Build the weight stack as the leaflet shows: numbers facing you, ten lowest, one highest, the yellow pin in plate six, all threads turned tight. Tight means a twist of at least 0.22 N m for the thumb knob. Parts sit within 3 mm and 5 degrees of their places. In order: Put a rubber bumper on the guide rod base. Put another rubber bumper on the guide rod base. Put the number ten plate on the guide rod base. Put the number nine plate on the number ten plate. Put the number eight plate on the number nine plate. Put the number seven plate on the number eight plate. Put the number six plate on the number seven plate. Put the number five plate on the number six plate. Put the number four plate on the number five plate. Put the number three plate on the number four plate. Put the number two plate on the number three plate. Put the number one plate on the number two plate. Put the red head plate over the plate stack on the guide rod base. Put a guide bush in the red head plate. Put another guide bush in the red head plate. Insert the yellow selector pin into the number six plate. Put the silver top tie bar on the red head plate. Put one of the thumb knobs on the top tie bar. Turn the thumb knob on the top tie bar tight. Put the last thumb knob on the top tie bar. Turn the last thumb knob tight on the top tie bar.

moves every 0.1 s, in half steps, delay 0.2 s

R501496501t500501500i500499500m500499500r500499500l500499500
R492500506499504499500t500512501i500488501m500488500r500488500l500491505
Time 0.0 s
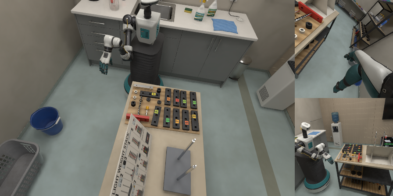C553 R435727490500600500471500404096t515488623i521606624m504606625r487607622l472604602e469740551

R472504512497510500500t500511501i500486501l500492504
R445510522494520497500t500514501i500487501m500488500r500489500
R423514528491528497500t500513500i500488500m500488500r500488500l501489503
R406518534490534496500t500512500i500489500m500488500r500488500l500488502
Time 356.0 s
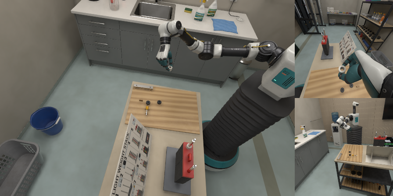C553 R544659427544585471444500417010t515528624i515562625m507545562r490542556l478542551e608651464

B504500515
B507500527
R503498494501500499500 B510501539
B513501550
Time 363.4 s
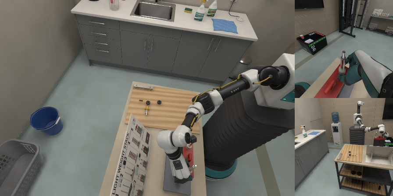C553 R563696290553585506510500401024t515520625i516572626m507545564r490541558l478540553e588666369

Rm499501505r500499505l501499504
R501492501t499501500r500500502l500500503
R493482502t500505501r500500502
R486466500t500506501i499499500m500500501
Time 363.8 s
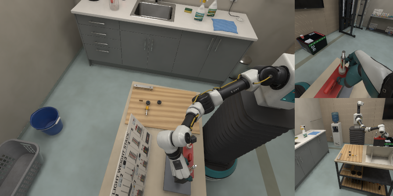C553 R563696290553585506510500401031t515513624i516574626m506543573r490540565l479539558e588666369

R480442500t500502500
R482420502t500504499i500494499m501500500r500500499
R489406503t500502500i500499500r500500501
R499404504t500502500r500500501
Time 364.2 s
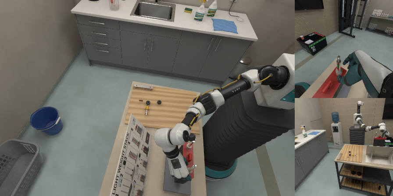C553 R559688289553585506510500401026t515518625i515574626m506543574r490540566l478539559e587663365

R507416504i500502500m499500501
R509430503
R510448501
R507466501r500500499
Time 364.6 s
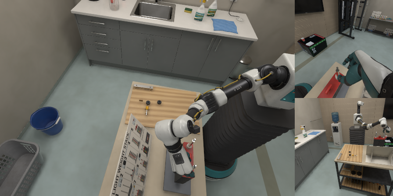C553 R558671290553585506510500401023t515520624i515573625m506544574r490540567l478539559e586655361

R506482503
hold
hold
R506496503
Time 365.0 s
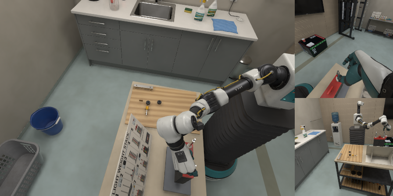C553 R559665289553585506510500401023t515520624i515573625m506544575r490540566l478539559e586652359

B496500499
B487499496
B474498491
B462497487
B451496484
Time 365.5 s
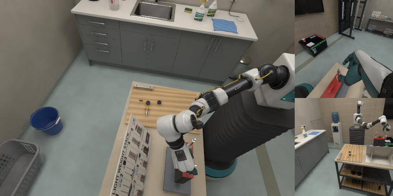C553 R558666292553585506510501400023t515520624i515573625m506544575r490540566l478539559e586652362

B442496481
B436496479
B434496478
B436496479
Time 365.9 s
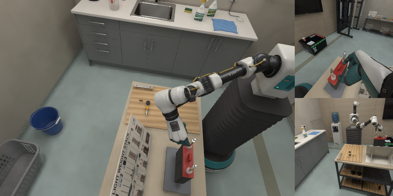C553 R556665323553585503505500400023t515520624i515573625m506544575r490540566l478539559e587652388

B438496479
B445496481
B454497484
B465498489
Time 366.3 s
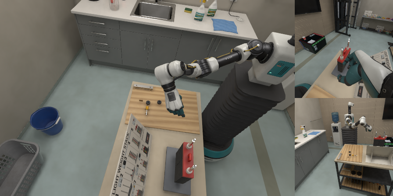C553 R556665359553585499499500400023t515520624i515573625m506544575r490540566l478539559e591652421

B477498493
hold
hold
hold
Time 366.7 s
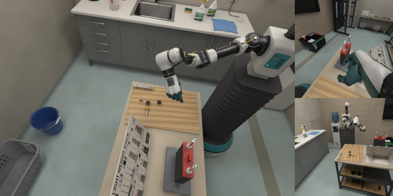C553 R557665377553585497495500400023t515520624i515573625m506544575r490540566l478539559e594652440

R496508501501506501500 B499500500
R489518514506514503500
R479532521509522503500
R471544519510530504500
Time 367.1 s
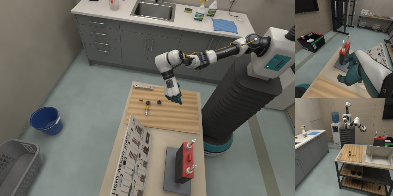C553 R555667375553585497493501400023t515520624i515573625m506544575r490540566l478539559e594653442

R463558512511534506500
R462562510513536507500
R465562513513536507500
R466562517513536507500
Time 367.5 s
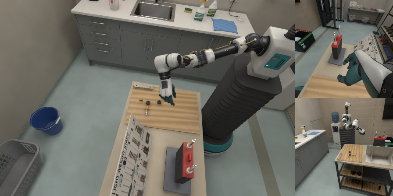C553 R548677379549587493472508404023t515520624i515573625m506544575r490540566l478539559e593657448

R465558522511536506500
R465558522510536507500
R468560522510538507500
R469562523510538507500
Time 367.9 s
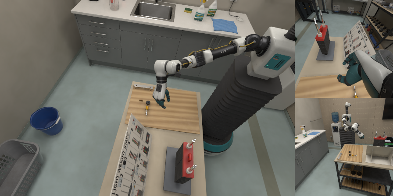C553 R540690382544589489449515416023t515520624i515573625m506544575r490540566l478539559e594662454

R469560526509536508500
R469560529509536508500
R472560531506538508500
R472560534506538508500
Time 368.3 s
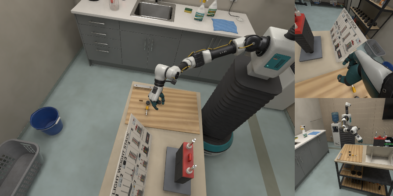C553 R532704387536592485428517433023t515520624i515573625m506544575r490540566l478539559e595667460

R474558539504538510500
R475558543504538510500
R478558548502538510500
R479556553499538510500
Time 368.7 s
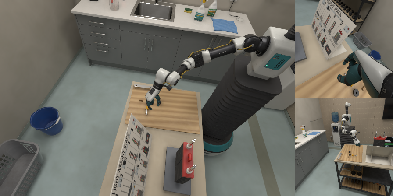C553 R526717394526594480412514455023t515520624i515573625m506544575r490540566l478539559e598671466

R481556557499538510500
R482554561499538510500
R485556567496536510500
R488556569493534510500
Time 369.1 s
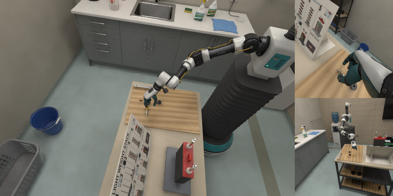C553 R520729404513596474402508481023t515520624i515573625m506544575r490540566l478539559e600675474

R494554564493530510500
R498546551493524507500
R502538535496518504500
R503528520497510503500
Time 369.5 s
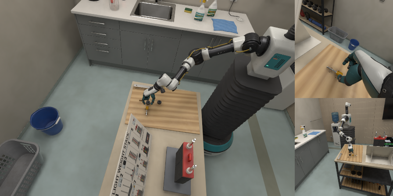C553 R517741417501595469400502503023t515520624i515573625m506544575r490540566l478539559e604677482

R504514507
R503504503499502501500
hold
hold
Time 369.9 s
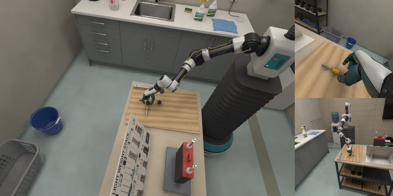C553 R517746421497594467400500509023t515520624i515573625m506544575r490540566l478539559e606681484

hold
hold
hold
R501494496
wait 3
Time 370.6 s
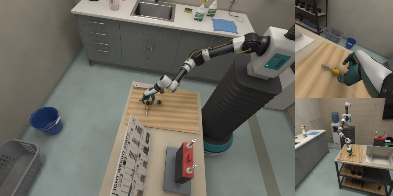C553 R517746421497594466400500509023t515520624i515573625m506544575r490540566l478539559e606681483

R504512499
R506528497
R504536493
R501532490500500500500
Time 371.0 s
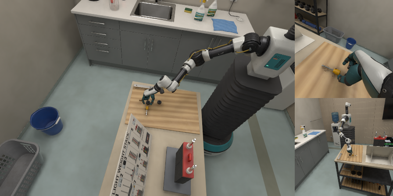C553 R517747421497594466400500509023t515520624i515573625m506544575r490540566l478539559e607682482

R503528489
R504522490
R503512494
hold
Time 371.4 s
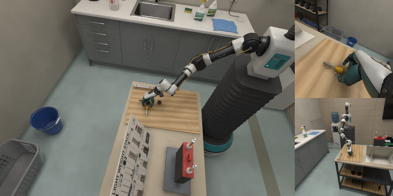C553 R517755419497594466400500509023t515520624i515573625m506544575r490540566l478539559e610687475

hold
Rt500505500i500496500
hold
Rt500505500i500495500
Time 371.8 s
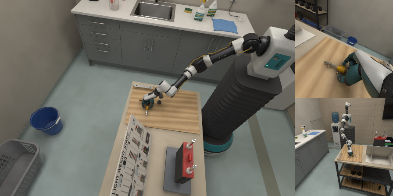C553 R517757418497594466400500509023t515520624i515573625m506544575r490540566l478539559e610688473

Rt500504500i500495500
Rt500504500
Rt500504500i500495500
Rt500504500i500495500
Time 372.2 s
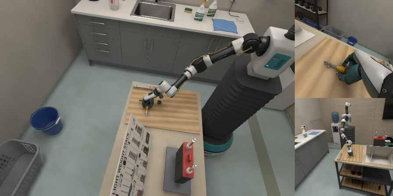C553 R517757418497594466400500509015t515526624i516568625m506543575r490540566l478539559e610688473

Rt500504500i500495500
Rt500500499i500499500
Rt500505498i500494498m500500499
Rt501511497i501489496m500500497r500500497l501500497
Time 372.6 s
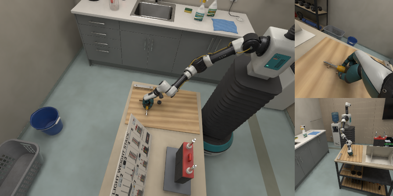C553 R517757418497594466400500509009t515530625i516564626m506543575r490540566l478539559e610688473

Rt501514496i502486495
Rt501514496m500500497r500500497
Rt501514496i502488496m500500497r500500497l501501498
Rm500500497l501501498
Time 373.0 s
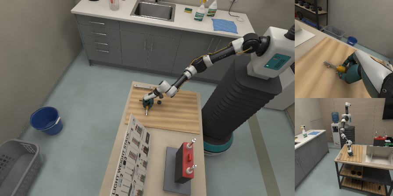C553 R517757418497594466400500509008t515530624i515562625m506544572r490540564l479539557e610688473

Rm500500497r500500497l500500498
Rm500500497r500500497l500500498
hold
R503488500m500500497r500501497l500501498
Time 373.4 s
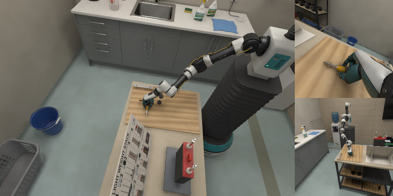C553 R517757418497594466400500509008t515530624i516562625m506544568r490540560l479540554e610688473

R503478500
R503468500m500500497
R504460499r500501499l500501499
R503462500
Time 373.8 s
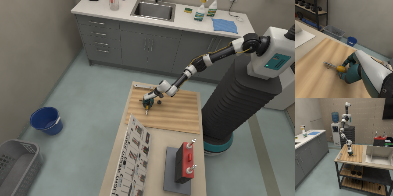C553 R517755418497594466400500510008t515530624i516562625m506544565r490541557l478541552e610688474

R503468500m500501499r499501499
R503480500
R503488500
Rr500502499
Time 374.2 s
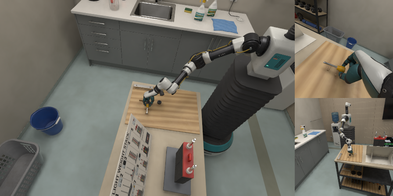C553 R517748418497594466400500510008t515530624i516562625m506545563r490542556l478542551e608684479

hold
hold
R506480491503494503500
R508464483509490506500
R512456473514482511500
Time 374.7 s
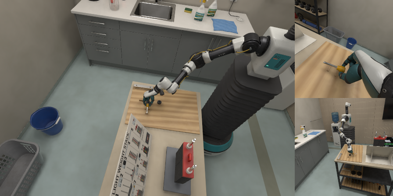C553 R517748418497594466400500509008t515530624i516562625m506545563r490543556l478542551e607683480

R517458466517476514500
R524462462520472517500
R528468460521472518500
R531476460521472518500
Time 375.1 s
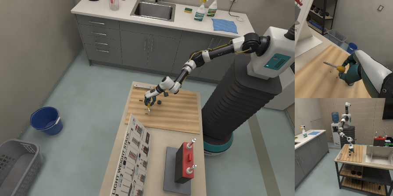C553 R519740413493597476400492495008t515530624i516562625m506545563r490543556l478542551e606682481

R529480459520472517500
R532482459520472517500
R533484460521472518500
R535488459521472518500
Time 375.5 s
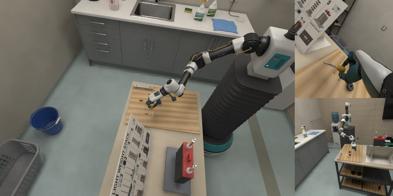C553 R524736405485598488405482473008t515530624i516562625m506545563r490543556l478542551e608684479

R535488459521472518500
R536490460520472517500
R536490460521470518500
R538494461521472518500
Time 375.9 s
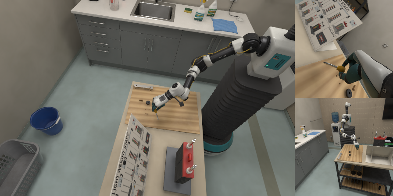C553 R531734397473596499415476452008t515530624i516562625m506545563r490543555l478542551e612689475

R539492460521472518500
R539492460521472518500
R539494460520472520500
R539494460520472520500
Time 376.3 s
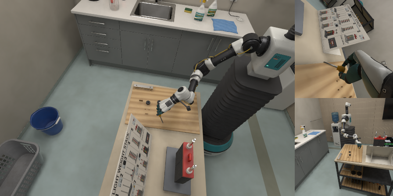C553 R537733389461592507430476433008t515530624i516562625m506545563r490543555l478542551e617695470

R541496461521472518500
R541496461521472518500
R540496458520472520500
R540494458520472520500
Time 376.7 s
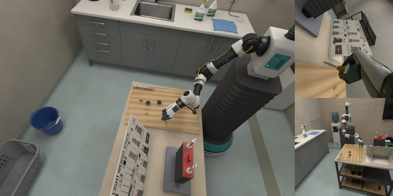C553 R545732381447584512448479417008t515530624i516562625m506545563r490543555l478542551e623700465

R542496460521474518500
R541496461521474518500
R541496461520472520500
R541496461520472520500
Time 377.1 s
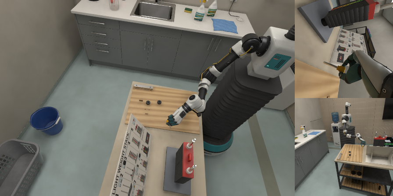C553 R552731373434574512468487406008t515530624i516562625m506545563r490543555l478542551e630704458

R543496461520472520500
R541498461520474520500
R541498461521474521500
R541498461521472521500
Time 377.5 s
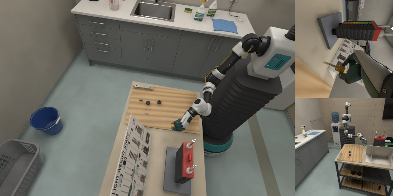C553 R560731365422563508488498401008t515530624i516562625m506545563r490543555l478542551e637707453

R542498463521472521500
R541498464520474520500
R542498463520474520500
R541498461521474521500
